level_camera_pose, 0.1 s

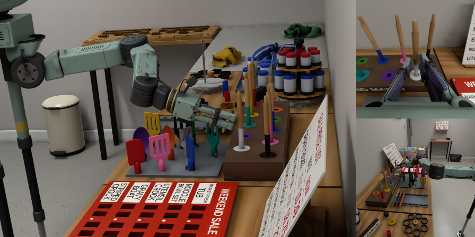R 95 513 1531, 92 34 -19, -21 3 -98, 20. Base. Camera 655, -3 31 95, 100 8 0
R524628633592534481479503402020 B500500500

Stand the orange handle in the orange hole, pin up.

R511627636588545486474520405020
